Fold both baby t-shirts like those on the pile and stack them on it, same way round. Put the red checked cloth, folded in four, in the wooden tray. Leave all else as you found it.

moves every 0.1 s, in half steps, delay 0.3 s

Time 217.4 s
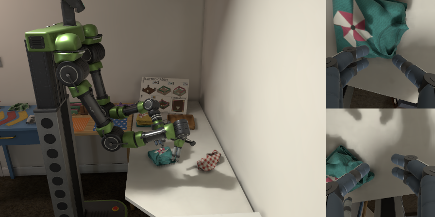C523 R516706565484598509480506402033t500474646i512525647m488525647e437667546 L494705599507599492544489411036t500527646i512474647m488474647e405675651

L494526570491508495500
L493532548493506497500
L496536529495504497500
L496540515498502498500
L499538506
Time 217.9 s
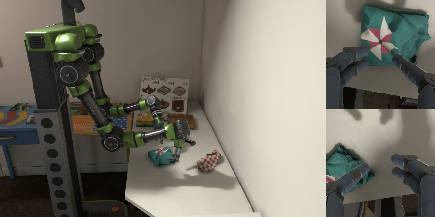C523 R516706566484598509480506402033t500474646i512525647m488525647e436667546 L493708615506599486538485409036t500527646i512474647m488474647e401675655

L499528504
L498516502
hold
hold
hold
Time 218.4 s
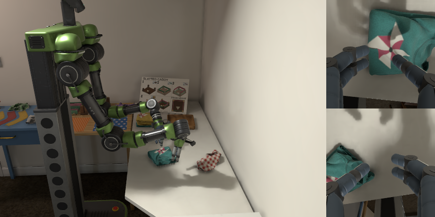C523 R516706565484598509480506402033t500474646i512525647m488525647e437667546 L493715619507598484536483408036t500527646i512474647m488474647e398676656

L498508500
L498516502
L496522503
L496524503
L496526503
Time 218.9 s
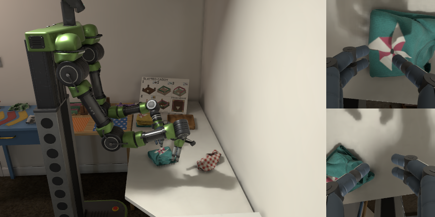C523 R516706565484598509480506402033t500474646i512525647m488525647e437667546 L493717619507599484536483408036t500527646i512474647m488474647e398676656

L496526503
L498524502498500500500
L498520502
L498518500
L498516500
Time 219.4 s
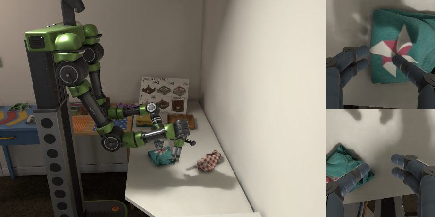C523 R516706565484598509480506402033t500474646i512525647m488525647e437667546 L493722620507599484537483409036t500527646i512474647m488474647e397676656

L498518500
L498518500
hold
hold
hold
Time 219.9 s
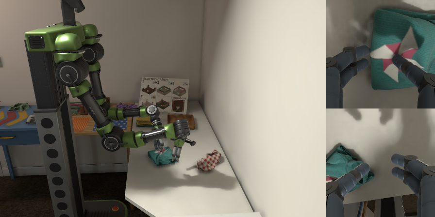C523 R516706565484598509480506402033t500474646i512525647m488525647e437667546 L493726620506598483536482409036t500527646i512474647m488474647e397676657

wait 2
L498502498
L498504498
L500508498
L500508500
L500508500
